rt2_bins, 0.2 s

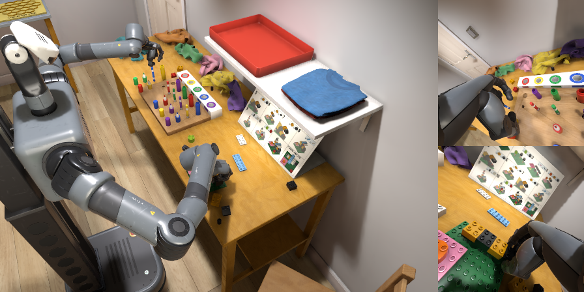R 529 -129 52, 1 4 -100, 100 -4 1, 27, tips 17 25 123, 25 68 125, 6 68 124, -14 43 56. L 497 499 234, -1 0 -100, -70 -72 1, 13, tips 17 -26 107, 26 -67 109, 6 -44 75, -13 -40 67. Base. Camera 194 -824 1045, 30 62 -72, 90 -43 1

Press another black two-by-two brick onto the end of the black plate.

0 128 128 128 128 128 128 178 127 120 129 128 133 129 128 133 129 128 128 128 128 128 128 128 128 128 222 128 128 128 128 128 128 128 128 128 128 128 128 128 128 128
